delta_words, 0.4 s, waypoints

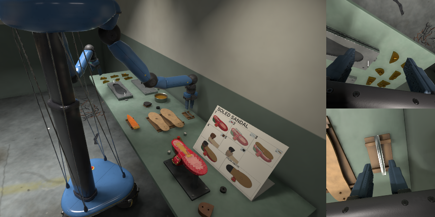R 224 740 1299, 0 100 0, 90 0 44, 31. L -571 633 1697, 5 95 29, -78 -14 61, 94. Base. Camera 1641, 2 51 86, 100 -4 0

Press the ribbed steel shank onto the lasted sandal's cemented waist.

R down 54 L right 0 B500500500
